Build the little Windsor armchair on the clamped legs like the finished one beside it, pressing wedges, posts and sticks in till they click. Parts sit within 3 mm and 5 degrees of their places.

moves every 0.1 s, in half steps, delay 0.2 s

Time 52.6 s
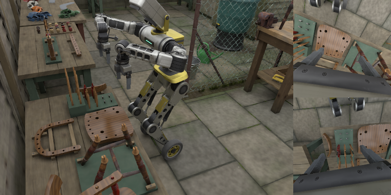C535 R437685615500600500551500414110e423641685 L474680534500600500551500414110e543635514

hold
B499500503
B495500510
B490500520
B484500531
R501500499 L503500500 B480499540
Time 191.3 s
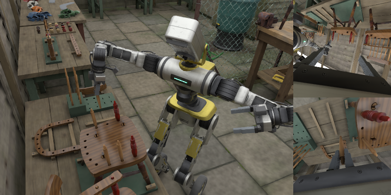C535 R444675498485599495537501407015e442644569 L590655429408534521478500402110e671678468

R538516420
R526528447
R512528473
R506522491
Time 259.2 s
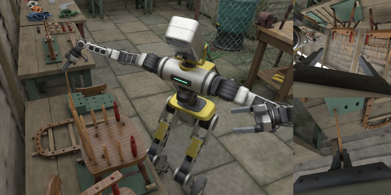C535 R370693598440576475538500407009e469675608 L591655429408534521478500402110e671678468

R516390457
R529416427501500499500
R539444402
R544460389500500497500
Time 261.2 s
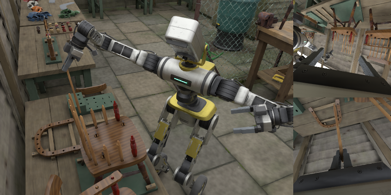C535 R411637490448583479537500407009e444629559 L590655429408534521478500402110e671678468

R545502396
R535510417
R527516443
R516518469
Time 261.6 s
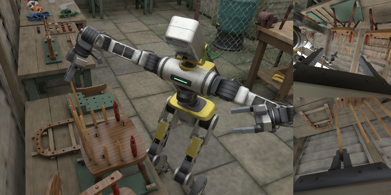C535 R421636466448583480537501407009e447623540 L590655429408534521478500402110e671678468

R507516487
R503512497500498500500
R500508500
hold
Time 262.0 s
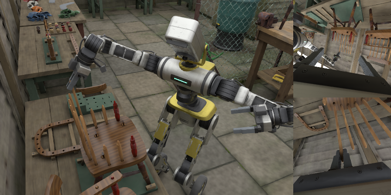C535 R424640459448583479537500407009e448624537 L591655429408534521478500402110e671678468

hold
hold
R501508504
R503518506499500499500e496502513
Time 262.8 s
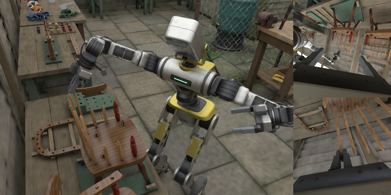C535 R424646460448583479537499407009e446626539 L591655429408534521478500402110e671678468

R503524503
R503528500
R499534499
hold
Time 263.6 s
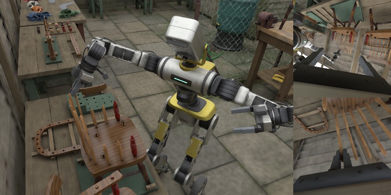C535 R424648460448583479537500407009e446627539 L590655429408534521478500402110e671679468

hold
hold
R500500500
hold
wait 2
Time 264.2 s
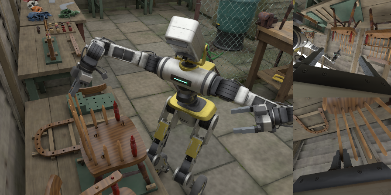C535 R424648460448583479538500407009e446627539 L591655429408534521478500402110e671678468

hold
hold
hold
hold
R500500500500500500517
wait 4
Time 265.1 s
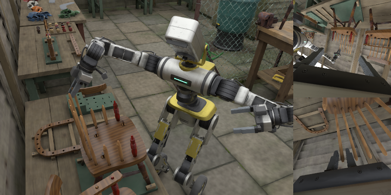C535 R424648460448583479538500407026e446627539 L590655429408534521478500402110e671678468

R510484504
R523458511
R532440525
R530438541
R505464566499502501500
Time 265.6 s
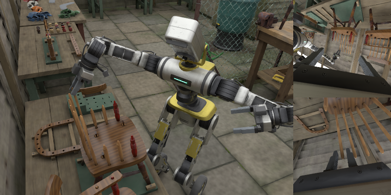C535 R428642462448583479538500407026e447624540 L591655429408534521478500402110e671678468

R470504591
R446536604500502503500e478544604
R441548604499500504500e485552608
R446562590499500504500e492562601
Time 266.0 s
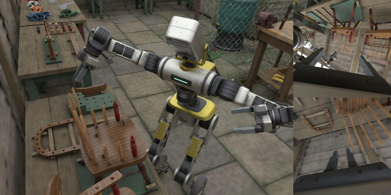C535 R426638478447582479537499407026e444628556 L591655429408534521478500402110e671678468

R449584573500502503518e499566588
R454604547500502503500e504562571
R461614523499502504516
R469620506499502504500
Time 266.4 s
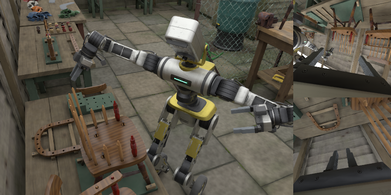C535 R415654497444580478536499407044e444642576 L590655429408534521478500402110e671678468

R474622495499500504507
R476622490499500504500
R476624488
R474624489500500503500
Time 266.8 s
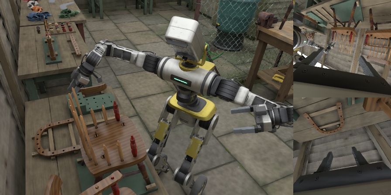C535 R408681498442578478536500407060e445651581 L591655429408534521478500402110e671679468

R476624490499500504500e494516483
R477622489497502503500e491512475
R476622488497502503500e487514462
R474622486499500504500
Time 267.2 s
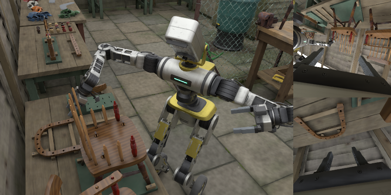C535 R403709496440577478535500406060e444654578 L590655429408534521478500402110e671678468

R474618481499500504500
R474612475
R477606469499500501500
R478590468
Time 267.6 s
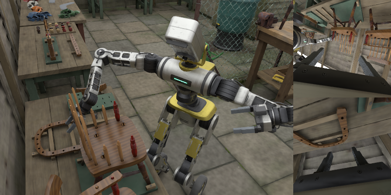C535 R397735492438575477534500406060e440661566 L591655429408534521478500402110e671679468

R483568469
R488544478e502522455
R493526485
R496514490
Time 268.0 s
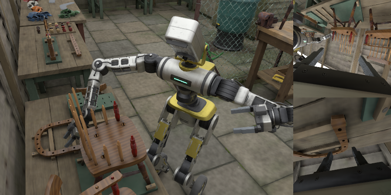C535 R393754486437575477534500406060e440669553 L590655429408534521478500402110e671678468

R497508494
hold
hold
R499502499
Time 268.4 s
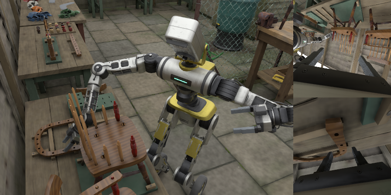C535 R392757485437574477534500406060e440670551 L590655429408534521478500402110e671678468

R486518495
R472534489
R466542486
R466540486
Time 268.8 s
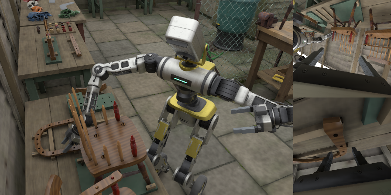C535 R389761483437574477534500406060e441673548 L591655429408534521478500402110e671678468

R474530489
R484518493
R491510497
R496506499
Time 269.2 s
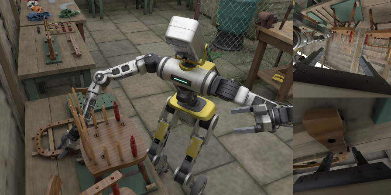C535 R383767481437574477534500406060e443678541 L590655429408534521478500402110e671678468

hold
hold
R500500500499500501460
R499500501499500501460
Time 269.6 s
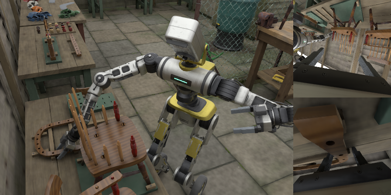C535 R382768481437574477534500406060e444679540 L591655429408534521478500402110e671678468

R500500500500502500460
R500500500500500500469
R500500500500500500500
hold
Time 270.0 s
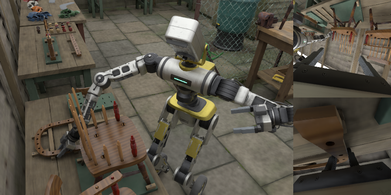C535 R382768481437574477534500406032e444679540 L590655429408534521478500402110e671678468

hold
R500472500
R501440501e482454524
R504408504501500499500e478434540
R511390508e480430550
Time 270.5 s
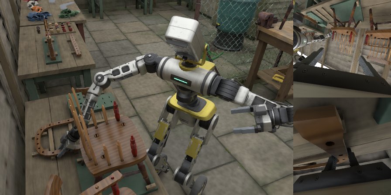C535 R382764481437574477534499406032e442675543 L590655429408534521478500402110e671678468

R520380514e487430565
R527378518501498499500e493438565
R531378519503498497500
R533378521503500497500
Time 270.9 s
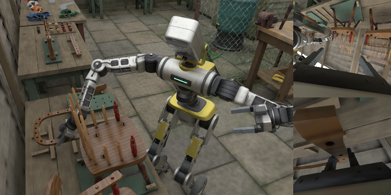C535 R386740483438575477534499406032e439660556 L590655429408534521478500402110e671678468

R533378521503500497500
R531378519
R531378519501500499500
R533380521503500497500
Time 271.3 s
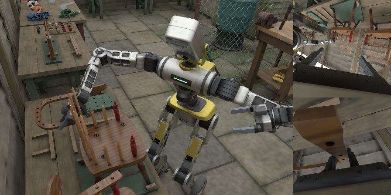C535 R393714488440577478534500406032e441652569 L590655429408534521478500402110e671678468

R533378521e510470527
R531378519501500499500
R531378519503500497500
R533378521
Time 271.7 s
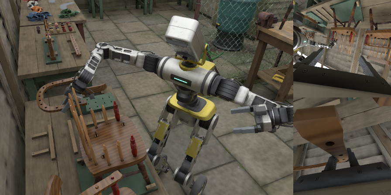C535 R401687492441578478534499406032e443647576 L590655429408534521478500402110e671678468

R533378521
R531378519501500499500
R533378518503500497500e504456482
R537380511503500497500e507446476
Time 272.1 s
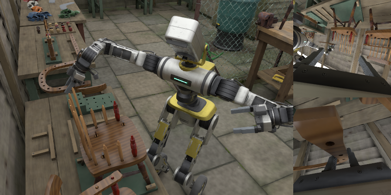C535 R408661497443579479534500406032e444641575 L590655429408534521478500402110e671678468

R549392487e508438457
R559412457501500499500e510434438
R565448424e512440422
R566480403e513450412
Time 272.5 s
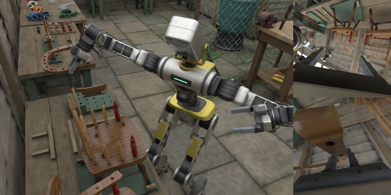C535 R418636496445581480534499406032e446628566 L590655429408534521478500402110e671678468

R565498393501498501500e520454411
R566502391e533450412
R566502391e538456406
R565500393e542468402
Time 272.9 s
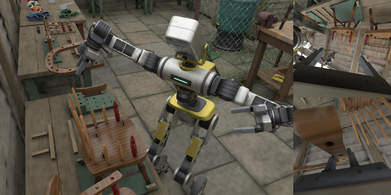C535 R432632474445581480534500406032e450617546 L590655429408534521478500402110e671678468

R565502393e548480399
R565502393e558486397
R565502393e568492399
R563502394e578498400
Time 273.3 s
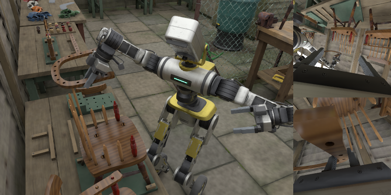C535 R445632450445581480534500406032e460611523 L590655429408534521478500402110e671678468

R562500399e585506404
R557500407e591514412
R546502427e582518429
R532506447e566518449
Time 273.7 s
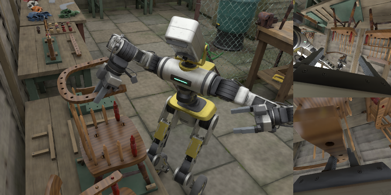C535 R459633426445581480534500406032e479613502 L590655429408534521478500402110e671678468

R517510471
R508512489
R503510497
hold
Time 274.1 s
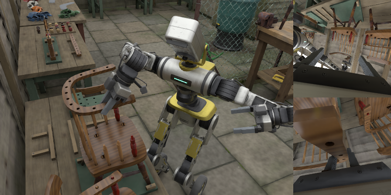C535 R465635416445581480534500406032e487616494 L591655429408534521478500402110e671678468

R499502501
hold
hold
hold
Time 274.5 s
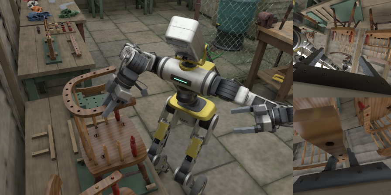C535 R465636416445581480534500406032e486616494 L590655429408534521478500402110e671678468

R503508503503502503500
R504516504501502504500
R503522503
R501524501
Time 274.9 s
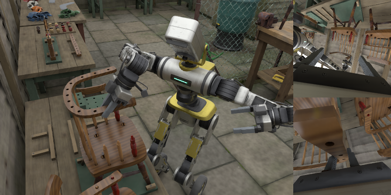C535 R466638416444580481533501406032e485616495 L591655429408534521478500402110e671678468

R503532503
R506544503
R506558503
R507570504e475518503
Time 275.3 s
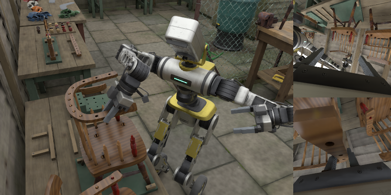C535 R466646417443580480534500406032e481618496 L590655429408534521478500402110e671678468

R507574504e477518503
R507574504e482522499
R507572504
R509570503
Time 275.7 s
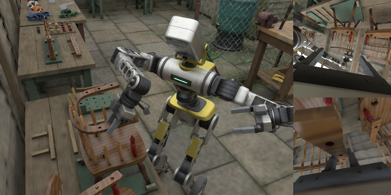C535 R468662417444580480533500406032e475623496 L590655429408534521478500402110e671678468

R507562504
R506552503
R504538501
R503528503
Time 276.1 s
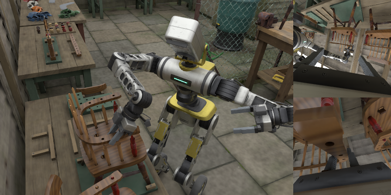C535 R469676418444580480533500406032e472629495 L590655429408534521478500402110e671678468

R503524503
R503522503
R503516500
R503510500
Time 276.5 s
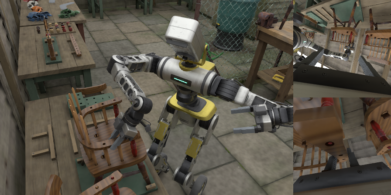C535 R470682418444580480534501406032e472632495 L590655429408534521478500402110e671678468

Re503498500
R501502501
hold
hold
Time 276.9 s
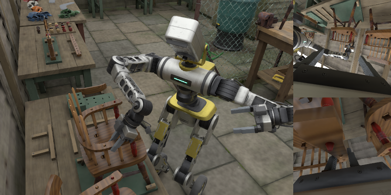C535 R470683418444580480534500406032e472632495 L590655429408534521478500402110e671678468

R500500500
hold
hold
hold
R500500500500500500524
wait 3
R504492501
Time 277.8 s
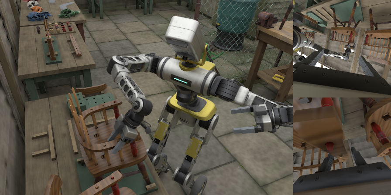C535 R470683418444580480534500406056e472632495 L591655429408534521478500402110e671678468

R514470505
R521448515
R522436532501500499500
R508442558
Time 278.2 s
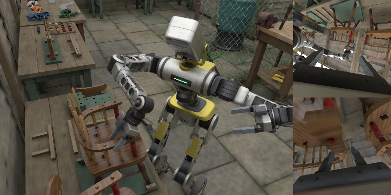C535 R473677420444580480534500406056e472629495 L591655429408534521478500402110e671678468

R483466589501500496500e444466566
R462488611504500493500e426478587
R455496618504500493500e424490599
R455498618504500493500e429498604
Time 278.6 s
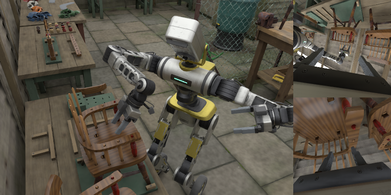C535 R471668438446582481534500406056e462622509 L591655429408534521478500402110e671678468

R455498618504500493500e438504610
R455498621504500493500
R455498621504500493500
R455500621504500493500
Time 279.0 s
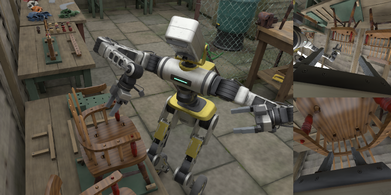C535 R462668464451585482535500406056e449623534 L591655429408534521478500402110e671678468

R455504618504500493500
R455510618504502493500
R455520618504502493500
R457528617504500493500
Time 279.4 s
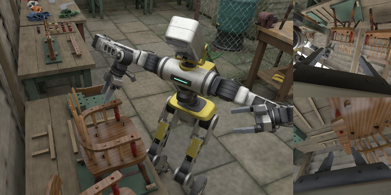C535 R453668490455588483535500406056e443632562 L591655429408534521478500402110e671678468

R458538615504500493500
R458548612504500493500
R458554610504500493500
R459556608504500493500e574596599
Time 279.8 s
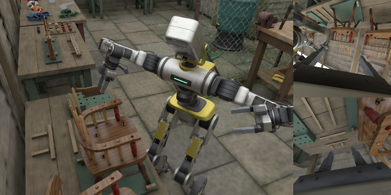C535 R444676516460590485535500406056e450651590 L591655429408534521478500402110e671678468

R462556605504500493500e585590588
R463558604503500494500e599564582
R461558607504500496500e606538575
R459556608504500496500
